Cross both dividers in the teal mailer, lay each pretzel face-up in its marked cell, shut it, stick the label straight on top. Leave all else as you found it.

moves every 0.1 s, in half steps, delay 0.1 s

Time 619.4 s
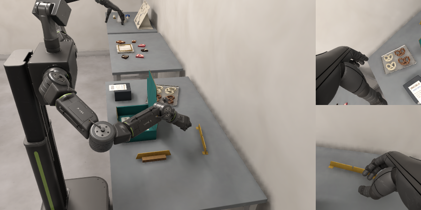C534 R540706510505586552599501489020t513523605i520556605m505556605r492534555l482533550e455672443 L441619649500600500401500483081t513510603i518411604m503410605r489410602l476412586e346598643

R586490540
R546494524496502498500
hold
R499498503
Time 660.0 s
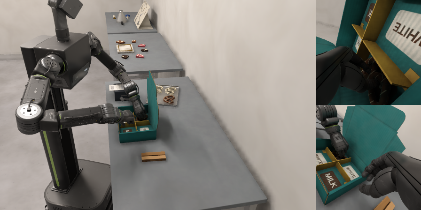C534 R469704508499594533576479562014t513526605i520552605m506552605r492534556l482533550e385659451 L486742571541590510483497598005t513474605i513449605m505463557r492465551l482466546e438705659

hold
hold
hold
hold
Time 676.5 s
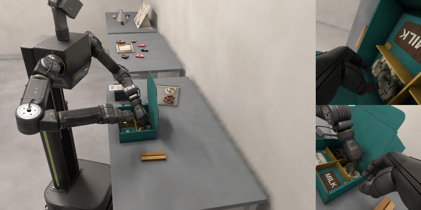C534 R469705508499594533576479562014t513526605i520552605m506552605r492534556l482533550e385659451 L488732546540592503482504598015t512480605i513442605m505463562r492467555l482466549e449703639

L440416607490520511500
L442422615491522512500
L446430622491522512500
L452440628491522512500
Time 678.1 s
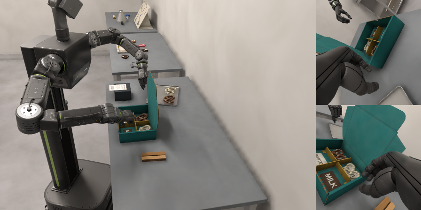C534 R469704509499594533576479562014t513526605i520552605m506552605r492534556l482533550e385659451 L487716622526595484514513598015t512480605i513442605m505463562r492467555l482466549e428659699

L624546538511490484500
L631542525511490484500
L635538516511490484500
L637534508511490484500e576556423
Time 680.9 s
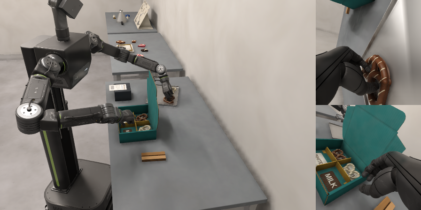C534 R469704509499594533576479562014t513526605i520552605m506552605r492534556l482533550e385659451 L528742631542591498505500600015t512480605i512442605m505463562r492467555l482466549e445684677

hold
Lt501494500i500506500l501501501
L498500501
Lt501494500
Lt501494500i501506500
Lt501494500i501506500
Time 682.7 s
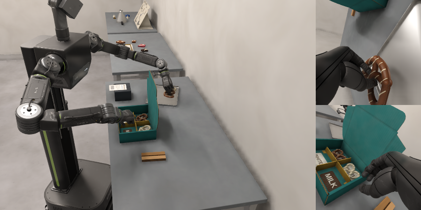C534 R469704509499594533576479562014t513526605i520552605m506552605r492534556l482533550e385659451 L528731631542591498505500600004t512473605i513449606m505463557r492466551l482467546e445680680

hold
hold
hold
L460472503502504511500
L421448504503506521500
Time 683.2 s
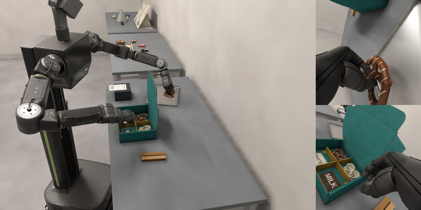C534 R469704509499594533576479562014t513526605i520552605m506552605r492534556l482533550e385659451 L528731631542591498505500600004t512473605i513449606m505463557r492466551l482466546e445680680

L388426503506510529500e465440560
L375420501506510534500e466434557
L372420491507510535500e470436548
L372422482506510538500t500492498i501508498r500500499e476442537
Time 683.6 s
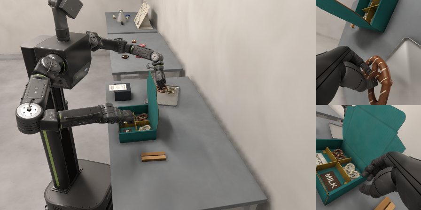C534 R469704509499594533576479562014t513526605i520552605m506552605r492534556l482533550e385659451 L511720631528596499509499600004t513473605i513449606m505463557r492466551l482466546e440672689

L375424469506510538500t501491497l500500499
L376428459506508538500t501490497i502509497m500500499r500499498
L379430443505508536500i502510497m500500498
L382436433506506534500l500499499
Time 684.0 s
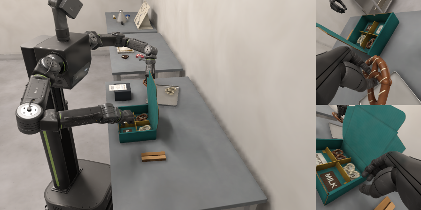C534 R469704509499594533576479562014t513526605i520552605m506552605r492534556l482533550e385659451 L491709626509600501515497599004t512473605i513449606m505463556r492465550l482466545e436663694

L389442417504504530500r500499499l500499499
L395448404503502526500m500500499e533506481
L404458392502498520500e547516466
L411468380501496513500e558518457
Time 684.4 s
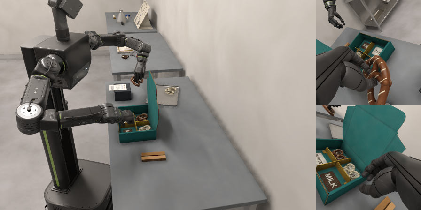C534 R469704509499594533576479562014t513526605i520552605m506552605r492534556l482533550e385659451 L474700613493600504517497599004t512473605i514449606m505463555r492464549l482465544e438662693

L424480371500492504500e572526437
L434492363498490497500
L447504357497486488500e583536405
L459514355496484481500e584534390
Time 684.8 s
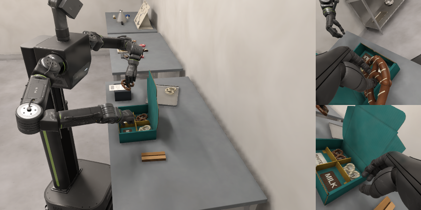C534 R469704509499594533576479562014t513526605i520552605m506552605r492534556l482533550e385659451 L462697593491599505513496599004t512472605i514449606m505463555r492464549l482465544e449666685

L472526354497482474500e583526377
L484538354496482470500e576526368
L496552359498480464500e565524362
L506564364497478460500e552522359
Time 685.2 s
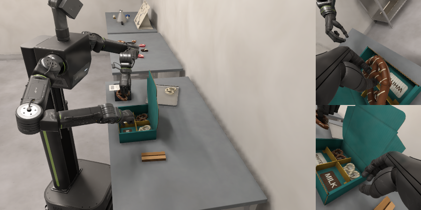C534 R469704508499594533576479562014t513526605i520552605m506552605r492534556l482533550e385659451 L459702569504600504503496600004t512472605i514449606m505463555r492464549l482465544e462671666

L516574373498478457500e541514360
L524582379499478454500e524524363
L533588386498478453500
L537588397499480454500
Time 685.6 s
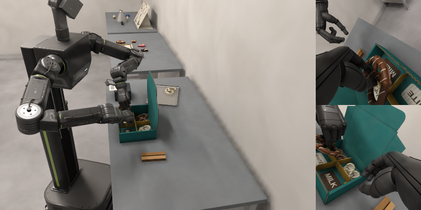C534 R469704508499594533576479562014t513526605i520552605m506552605r492534556l482533550e385659451 L463714549525597507489496599004t512472605i514449606m505463555r492464549l482465544e470674644

L528566428499486466500
hold
hold
L499502498t502492498i501509497
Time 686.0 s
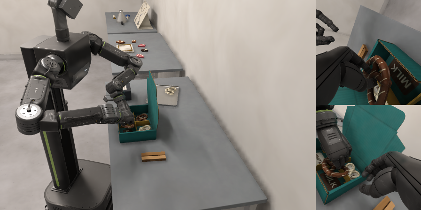C534 R469705508499594533576479562014t513526605i520552605m506552605r492534556l482533550e385659451 L468724538541591509481498598004t512472605i514449606m505463555r492464549l482465544e468681629

L498500501t502494499i500507498m500500501r500501500
L498500501499500498500r500501501l500501501
Lt501493498m500500502
L498498501i501506498r500500502
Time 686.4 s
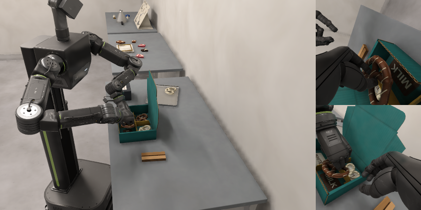C534 R469704508499594533576479562014t513526605i520552605m506552605r492534556l482533550e385659451 L468724537541591509481499598004t514473605i513450606m505463555r492465549l482466545e468682628

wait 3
L499498503
hold
hold
L499526505501502502500
L499554505503504501500
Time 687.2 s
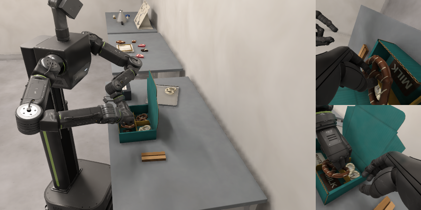C534 R469704508499594533576479562014t513526605i520552605m506552605r492534556l482533550e385659451 L468724537542590509481499598004t514473605i513449606m505463557r492465551l482466545e468682628

L498576504504504502500
L498578504503504501500t499493498i501507498m500500501l501500501e484526500
L498570501501504502500
L499560503
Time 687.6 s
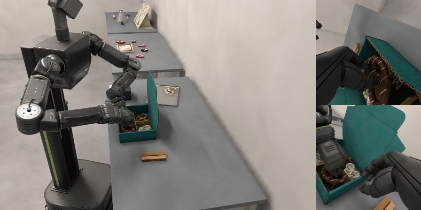C534 R469704508499594533576479562014t513526605i520552605m506552605r492534556l482533550e385659451 L468734538541591510483497598004t513473605i513449606m505463557r492465551l482466545e466685629

L499540503
hold
hold
hold
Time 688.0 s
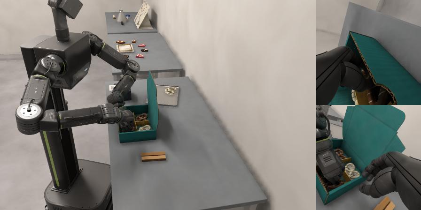C534 R469704508499594533576479562014t513526605i520552605m506552605r492534556l482533550e385659451 L468742538541591509484497599004t512473605i513449606m505463557r492465551l482466546e464688629

hold
Lt501495499i501505499
Lt500498500i500502500
Lt500501500i500499500
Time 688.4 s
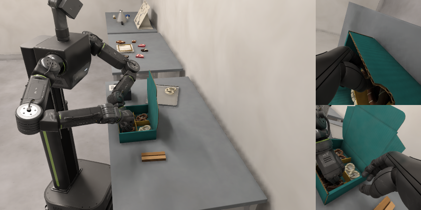C534 R469704508499594533576479562014t513526605i520552605m506552605r492534556l482533550e385659451 L468742538541591509484497599005t512473605i513449606m505463557r492465551l482466546e464688629

Lt500501500
Lt500502499i500498499
Lt500502500i500497500
Lt500505500i499494500m500500501r500500501
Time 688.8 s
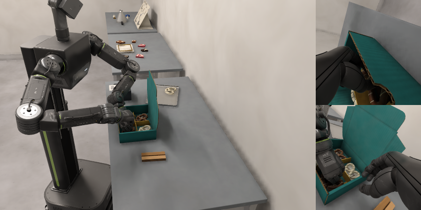C534 R469704508499594533576479562014t513526605i520552605m506552605r492534556l482533550e385659451 L468742538541591509484497599007t512475605i513448606m505463557r492465551l482466546e464688629

Lt500505500i499494500m500500502r500501502l500500501
Lr500502503l500501502
L498498501i500499499m500500502l500501502
Lm500500502r500500502l500501502
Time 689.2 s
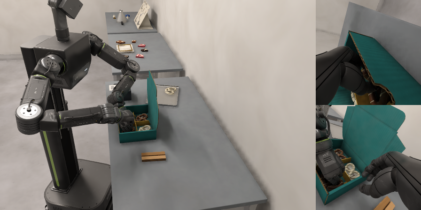C534 R469704508499594533576479562014t513526605i520552605m506552605r492534556l482533550e385659451 L468742538541591509484497599015t512480605i512442606m505463560r492467554l482467548e464688629

hold
Lm500500502r500500501l500500501
Ll500500501
L499492505
L498462513500502500500
L499426526500504504500
L500404556501510509500
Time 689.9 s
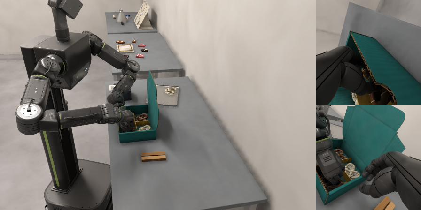C534 R469704508499594533576479562014t513526605i520552605m506552605r492534556l482533550e385659451 L468740538541591509484497599015t512480605i513442605m506463562r492466555l482468550e464688629

L501402585499514514500e531426593
L500410611501518518500
L499418626500520521500
L497428634503520521500
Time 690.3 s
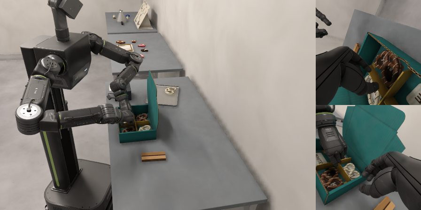C534 R469705508499594533576479562014t513526605i520552605m506552605r492534556l482533550e385659451 L468726549536593506491496600015t512480605i513442605m506463562r492466555l482468550e469678642

L497440638503520521500
L499454642502520520500
L503468647503520517500
L508482648501518513500
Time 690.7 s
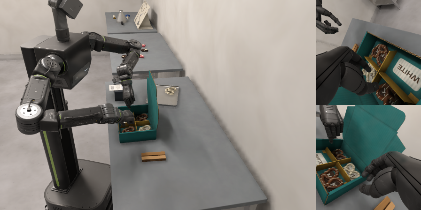C534 R469704508499594533576479562014t513526605i520552605m506552605r492534556l482533550e385659451 L468716570526597504503495600015t512480605i513442605m506463562r492466555l482468550e465665665

L515496649502516511500
L525508645500514507500
L535516644499512503500
L549522638499510498500
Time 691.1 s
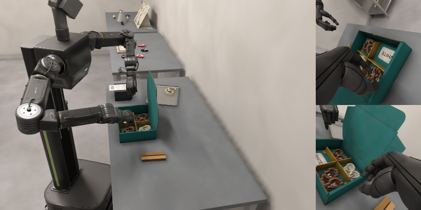C534 R469704509499594533576479562014t513526605i520552605m506552605r492534556l482533550e385659451 L469714593520598502513495599015t512480605i513442605m506463562r492466555l482468550e450656686

L557526633499508494500
L568530627498506492500
L574530623497506490500
L585530617496504489500
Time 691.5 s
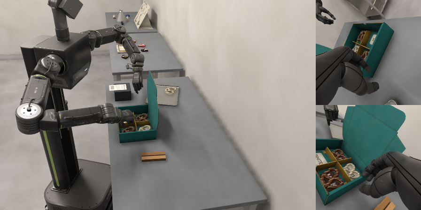C534 R469704509499594533576479562014t513526605i520552605m506552605r492534556l482533550e385659451 L478718615522598500518496598015t512480605i513442605m506463562r492466555l482468550e437652696

L591528611496504486500
L598526605496502486500
L604524599496502486500e523504489
L608522594496502486500e535512480
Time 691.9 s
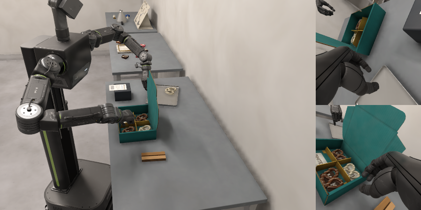C534 R469704509499594533576479562014t513526605i520552605m506552605r492534556l482533550e385659451 L493723633527596497520498598015t512480605i513442605m506463562r492466555l482468550e433652698

L613518589495502484500e547516473
L615516586496500486500e551526465
L617514582496500486500e563534454
L620512578496500486500e576540439
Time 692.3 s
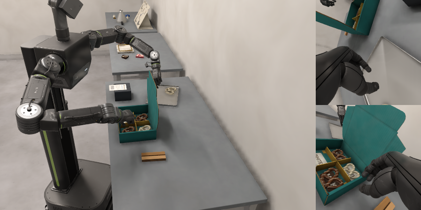C534 R469704509499594533576479562014t513526605i520552605m506552605r492534556l482533550e385659451 L511726648534594493521499598015t512480605i513442605m506463562r492466555l482468550e440654694

L616510571495500487500
L582506549497500490500
L545502525
hold
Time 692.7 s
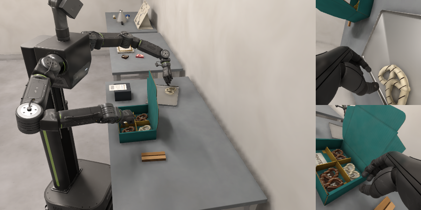C534 R469704509499594533576479562014t513526605i520552605m506552605r492534556l482533550e385659451 L530728660540591490521501598015t512480605i513442605m506463562r492466555l482468550e451661684

hold
L497498499
hold
L499516498
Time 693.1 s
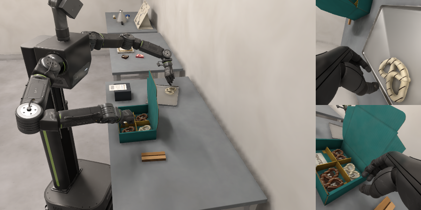C534 R469704509499594533576479562014t513526605i520552605m506552605r492534556l482533550e385658451 L532728661541591490521501598015t512480605i513442605m506463562r492466555l482468550e453661682

L498548497
L496570498
L496578498
L497560499
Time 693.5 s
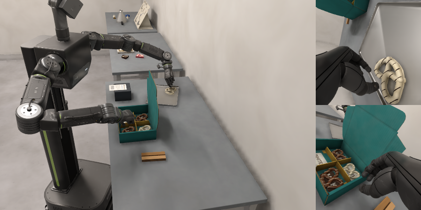C534 R469704509499594533576479562014t513526605i520552605m506552605r492534556l482533550e385659451 L532734661541591490521501598015t512480605i513442605m506463562r492466555l482468550e454665680

L496536498
hold
L496502500
hold
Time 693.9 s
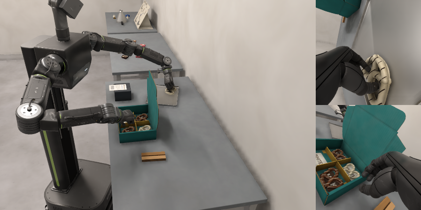C534 R469704509499594533576479562014t513526605i520552605m506552605r492534556l482533550e385659451 L532742661541591490521501598015t512480605i513442605m506463562r492466555l482468550e456670675

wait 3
L499498498
L498498497
hold
hold
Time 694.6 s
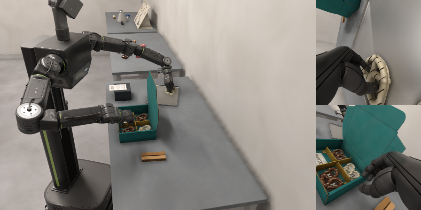C534 R469704509499594533576479562014t513526605i520552605m506552605r492534556l482533550e385659451 L532742661541591491521501598015t512480605i513442605m506463562r492466555l482468550e456670675

hold
Lt500496500i500502500
Lt500494500i500504500
hold
Lt500495500i500504500
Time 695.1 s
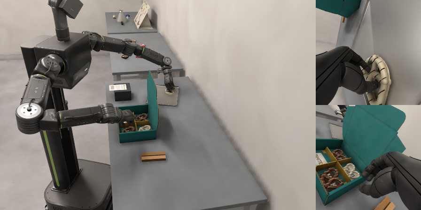C534 R469704509499594533576479562014t513526605i520552605m506552605r492534556l482533550e385659451 L532742661541591491521501598010t512476605i513444605m506463562r492466555l482468550e456670675

Lt500495500i500504500
Lt500495500i500504500
Lt500498500i500501500
Lt501495498i501504498
